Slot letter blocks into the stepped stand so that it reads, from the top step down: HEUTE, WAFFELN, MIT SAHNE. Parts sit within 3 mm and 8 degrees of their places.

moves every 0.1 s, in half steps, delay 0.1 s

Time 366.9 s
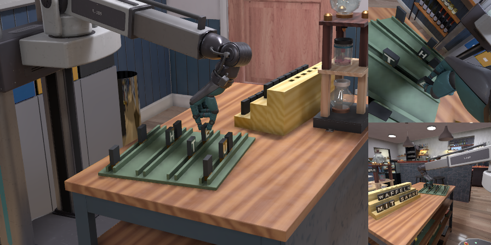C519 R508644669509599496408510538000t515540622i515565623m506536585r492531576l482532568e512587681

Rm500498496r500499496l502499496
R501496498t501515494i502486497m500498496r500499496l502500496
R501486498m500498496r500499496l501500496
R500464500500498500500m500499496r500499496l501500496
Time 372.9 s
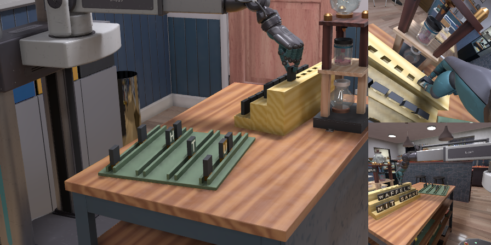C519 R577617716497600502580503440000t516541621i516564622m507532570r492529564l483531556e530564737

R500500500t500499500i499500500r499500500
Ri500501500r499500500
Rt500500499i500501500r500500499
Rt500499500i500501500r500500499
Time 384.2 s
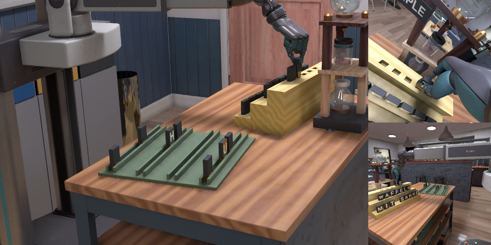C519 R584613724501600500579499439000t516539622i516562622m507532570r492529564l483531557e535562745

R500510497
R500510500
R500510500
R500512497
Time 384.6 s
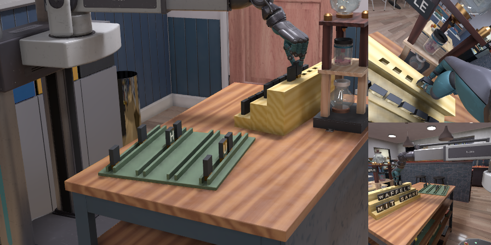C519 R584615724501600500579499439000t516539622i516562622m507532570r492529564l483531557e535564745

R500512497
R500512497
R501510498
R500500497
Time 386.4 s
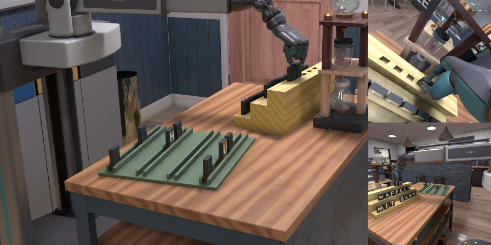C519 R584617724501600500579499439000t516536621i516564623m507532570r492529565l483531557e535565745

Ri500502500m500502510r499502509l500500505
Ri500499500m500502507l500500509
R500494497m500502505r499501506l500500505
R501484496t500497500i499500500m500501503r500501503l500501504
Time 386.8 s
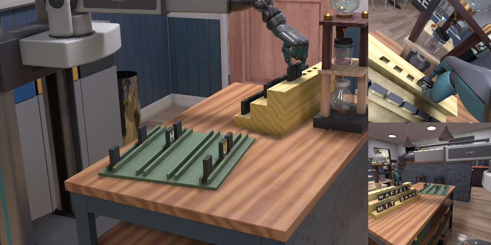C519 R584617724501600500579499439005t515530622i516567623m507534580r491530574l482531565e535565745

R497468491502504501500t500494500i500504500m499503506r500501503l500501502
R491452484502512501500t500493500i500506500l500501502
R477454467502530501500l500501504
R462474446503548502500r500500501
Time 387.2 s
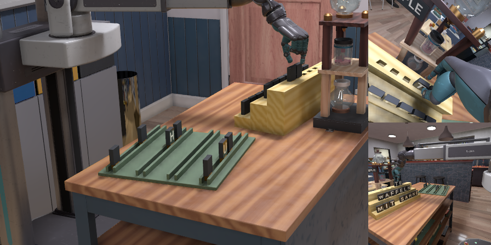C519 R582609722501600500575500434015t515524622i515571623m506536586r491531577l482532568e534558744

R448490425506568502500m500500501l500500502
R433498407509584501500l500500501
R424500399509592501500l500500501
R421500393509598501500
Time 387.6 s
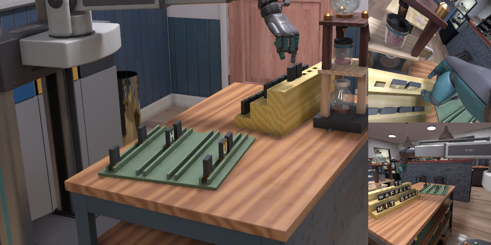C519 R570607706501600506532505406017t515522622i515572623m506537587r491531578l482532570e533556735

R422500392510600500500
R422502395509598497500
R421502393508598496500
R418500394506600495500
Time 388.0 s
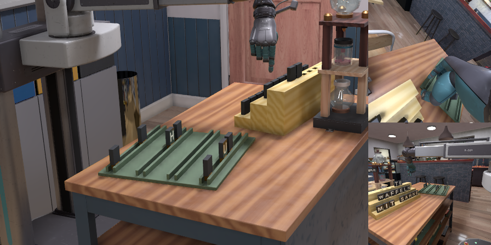C519 R554607684509599510462512408017t515522622i515572623m506537587r491531579l482532570e534554714

R420500395506598495500
R420500395505600493500
R421504396502598494500
R421508396500598493500i500497500
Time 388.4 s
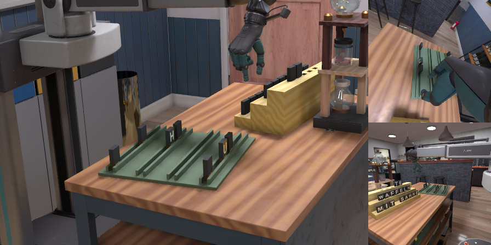C519 R538607662520598502412519456017t515522622i515572623m506537587r491531579l482532570e529553687

R425526404500592493500t500503501i500496500
R431548410497586493500t500504501
R447576429496570495500t499500500i500497500
R461598448498552496500t500502500i500499500
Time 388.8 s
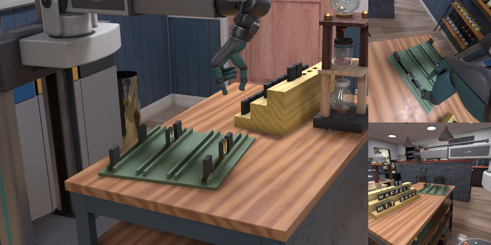C519 R523614642522597487405524519013t515525622i515569623m506537587r491531579l482532570e520561662

R477598470500530497500t500502500
R489588485498514499500
R496560495
R500534500500502500500
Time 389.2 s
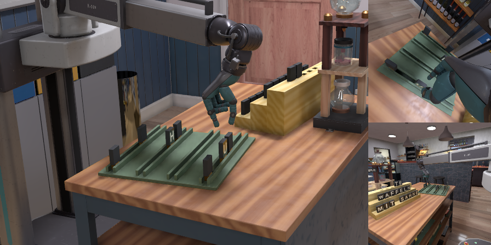C519 R518634636520596482411526537010t515527622i515568623m506537587r491531579l482532570e517577656

R502512501
hold
R500500500
hold
hold
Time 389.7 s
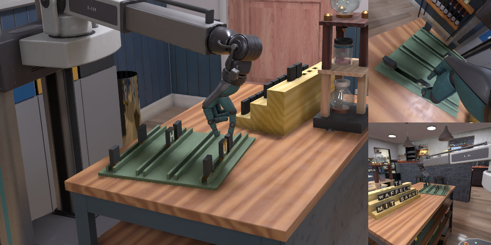C519 R518637636520596482411526538010t515527622i515568623m506537587r491531579l482532570e517578656

hold
hold
R502498501
hold
R502500501
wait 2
R500506500500498500500
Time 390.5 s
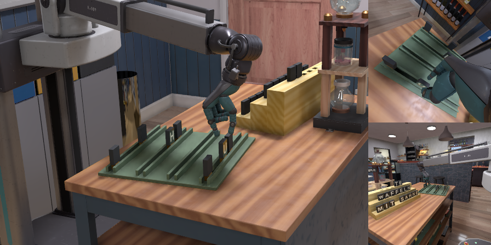C519 R518637636520596482411526538010t515527622i515568623m506537587r491531579l482532570e518578656

R498516499500496500500t500502500i500497500
R498528499t499506499i500494499
R501534498
R501530498t500505500
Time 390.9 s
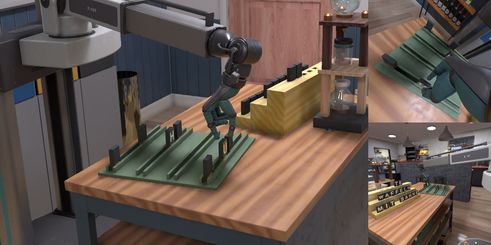C519 R518641636521596482410526536005t515530622i516564622m506537587r491531579l482532570e517583657

R500522500t500504500i500501500
R500512500i499506501
Rt500504500
Rt500504500
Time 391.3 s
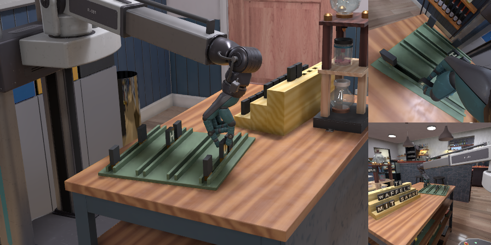C519 R518645636521596482410526536001t515535622i515566623m506537587r491531579l482532570e517585656

Rt500504500
Rt500504500
Rt500504500
hold
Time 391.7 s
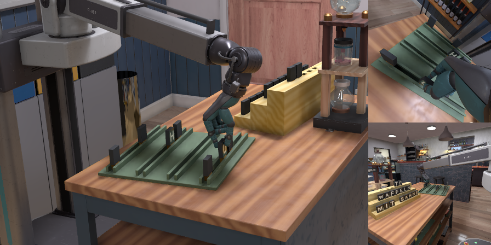C519 R518645636521596482410526536000t515539622i515569623m506537587r491531579l482532570e518585656

Rt500502499i500496500
Rt500503498i501493499m500499497r500499497l501500498
Rm500498496r500499496l501499497
Rt501507497i501493499m500498496r500499496l501499496
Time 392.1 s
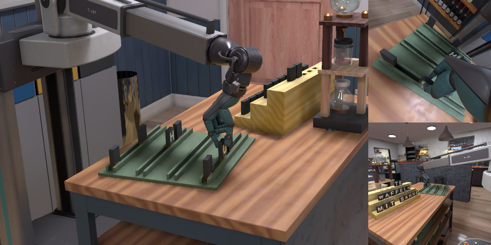C519 R518645636521596482410526536000t515539622i515565623m506536585r491531577l482532568e517585656

Rt501513495i501489498m501498496r500499496l501499496
Rt502515494i502486497m501498496r500499496l501499496
R500496500i502486497m500498496r500499496l501500496
R500488500t501515494i502486497m500498496r500499496l501500496
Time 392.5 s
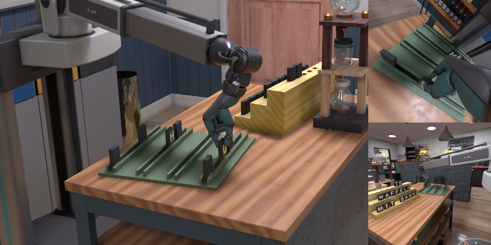C519 R518645636521596482410526536000t516540622i516563622m507535582r492530572l483531563e517585657

R500472500m500499496r500499496l501500496
R502452501500498500500m500499496r500499496l501500497
R507424507500494500500t502516493m500499496r500499496l500500497
R513400516500486500500m500499496r500500496
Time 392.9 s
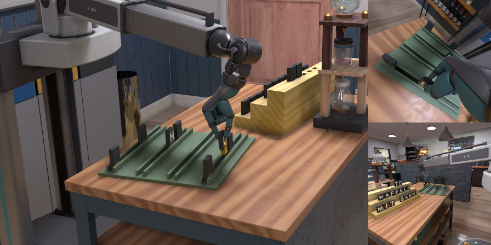C519 R519634637521596483410526534000t515540622i516563622m506534578r492528568l484531558e518576658

R528386537500468503500m501499496r500500496
R545378558500450503500t502515494m501499496
R562382580499430504500m500499496r500500497
R572394596499416504500m500499496
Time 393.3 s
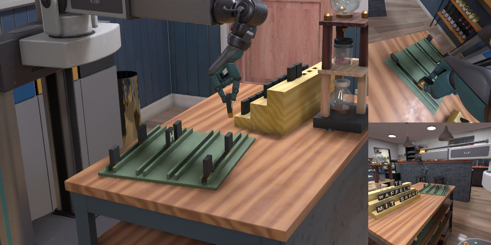C519 R527609648524597491403524501000t515540622i516563622m507533574r492528565l483531557e524554673

R579422604499410504500
R582446606499408504500
R585470606498408503500
R583488604498408503500
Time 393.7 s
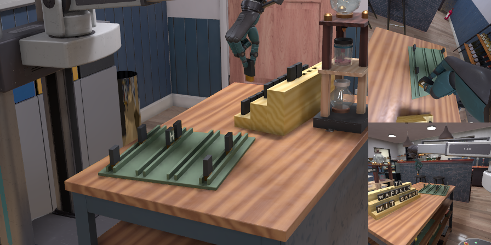C519 R544596671522597506422521440000t515540622i516563622m507532571r492528565l483531557e531544701

R585496606496406502500
R584500607496406502500
R585502608497406500500
R584502607496408499500
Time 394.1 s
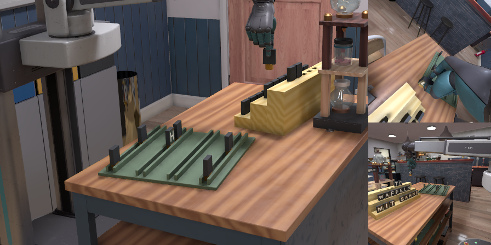C519 R562596695511598515478518404000t515540622i516563622m507532571r492528565l483531557e535544725

R582500606497408498500
R584500607497406498500
R582500603498408496500
R578504601498414496500
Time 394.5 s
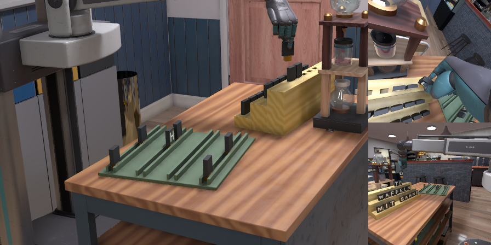C519 R578596718500599516544515411000t515540622i516563622m507532571r492528565l483531557e539545740

R565518585498428496500
R552536565501444496500
R533558540502464497500
R517568517501482498500
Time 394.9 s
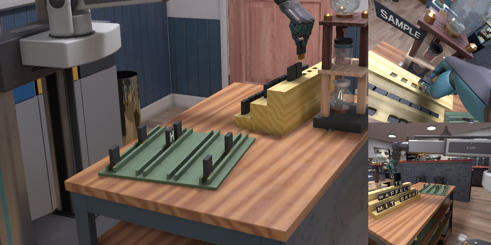C519 R589603733495599513577513437000t515540622i516563622m507532571r492528564l483531557e544551747

R507554505501492498500
R503532500
R500514497
hold
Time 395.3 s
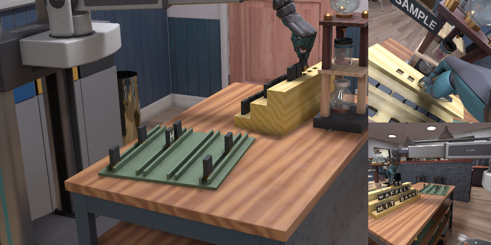C519 R590611734495599513579512440000t515540622i516563622m507532571r492528564l483531557e544558747

hold
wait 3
R498498496
hold
hold
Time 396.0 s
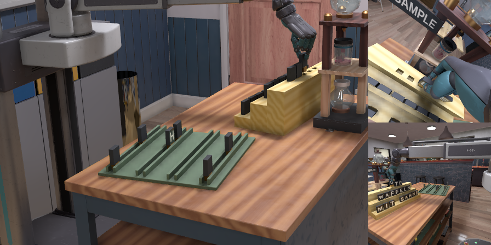C519 R590611733495599514579512440000t515540622i516563622m507532571r492528564l483531557e544558746

hold
R502500497
R502502497
R501504496
R501508496
R500510497
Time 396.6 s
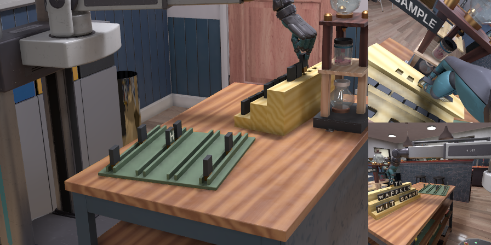C519 R590612733495599514579512440000t515540622i516563622m507532571r492528564l483531557e544559746

R501510498
R501512498
R500512497
R498512499
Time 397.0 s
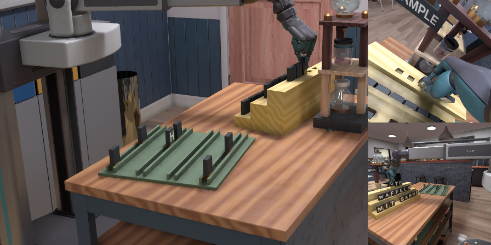C519 R590614733495599514579512440000t515540622i516563622m507532571r492528564l483531557e544561746

R498512499
R500512497
R500510497
R500510497
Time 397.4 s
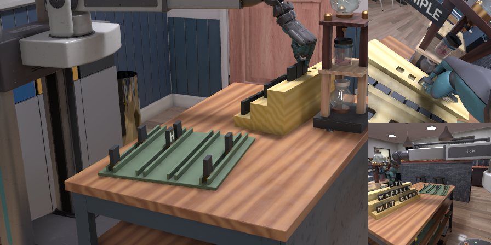C519 R590617733495599514579512440000t515540622i516563622m507532571r492528564l483531557e544563746

R501510498
R500500497
R498498499
hold
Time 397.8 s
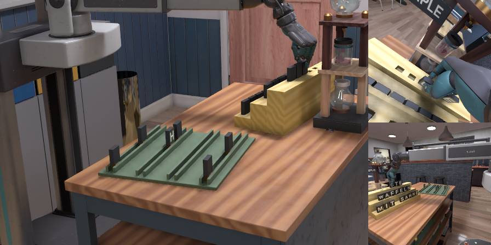C519 R590617733495599514579512440000t515540622i516562622m507532571r492528564l483531557e544563746

Rt503516493i502488497m500501499r500501498
hold
hold
Rt502514494m500500499
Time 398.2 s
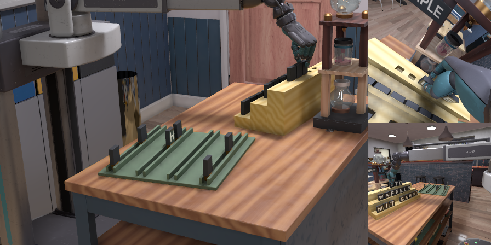C519 R590617733495599514579512440000t516541622i516564622m507533570r492529564l483531557e544563746

R501500498t501507498i501494499r500500499
Rt500499500i499500500m500500501r500499500l501500500
Ri500501500m500500501r500499500l501500500
Rt500499500r499500500l500500501
Ri500501500r500501500l499500500
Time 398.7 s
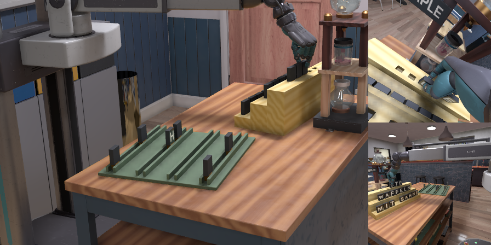C519 R590617733495599514579512440000t515538622i516565623m507533571r492529565l483531557e544563746

Rt501499499i500501500
Rt501496499i500505500
Rt500496500i500504500m500500499l501500500
Rt500495500m500500503r500500503l501500504
Rt499494501i499500500m500500506r499500503l500500504
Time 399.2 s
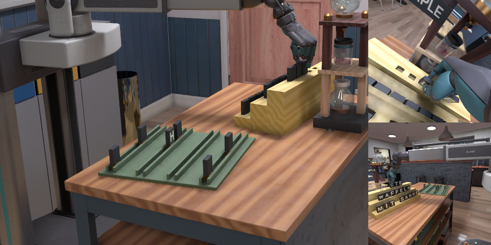C519 R590617733495599514579512440001t516535622i516569623m507533571r493529565l483531557e544563746

R500494497i499499500m500500509r499501509l500501509
R502484497t500495500m499502509l500500505
R501468496t500493500i500503500r499502505l500500506
R498454496t500493500m499503506r500501503l500500505
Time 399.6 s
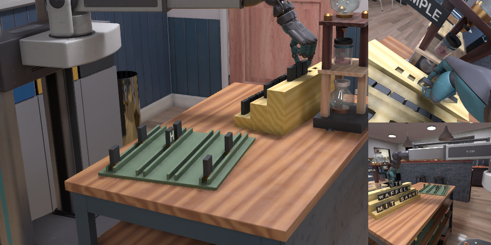C519 R591614733495599514579512440009t515528622i515569623m506534582r492530574l482531565e544560746

R487456494m500501503r500501503
R476472486500498500500m500501503
R451488473500496500500m500501502r500500502l500501502
R425496460500494500500
